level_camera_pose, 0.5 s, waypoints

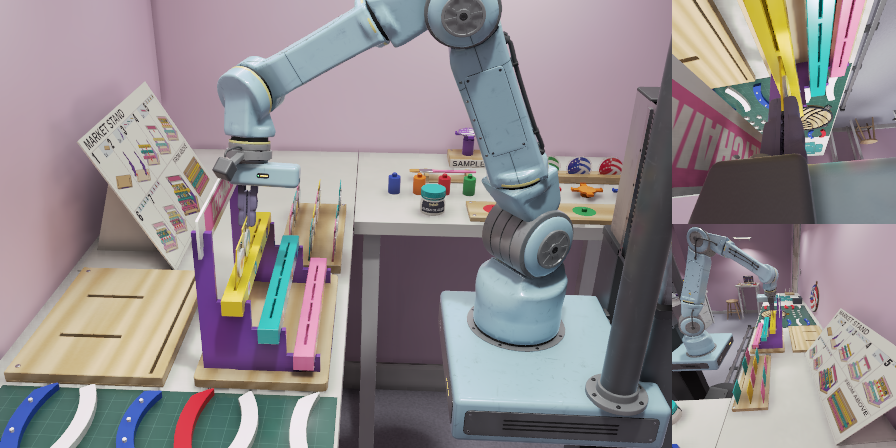R -136 465 983, -6 97 -25, 100 4 -5, 1. Base. Camera 1498, 0 44 90, 100 0 0
R466616496494597475600504495001 B500500500

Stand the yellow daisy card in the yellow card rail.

R466616496494596474600504494016
